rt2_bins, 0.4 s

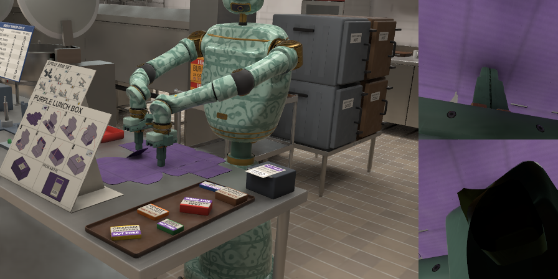R 534 -80 943, 0 1 -100, 100 -1 0, 0. L 537 50 914, 1 -1 -100, -100 1 -1, 0. Base. Camera 1675 1295 1498, -72 -64 -28, -67 74 4

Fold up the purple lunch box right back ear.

0 129 137 108 128 128 128 255 128 128 130 128 128 128 243 128 128 128
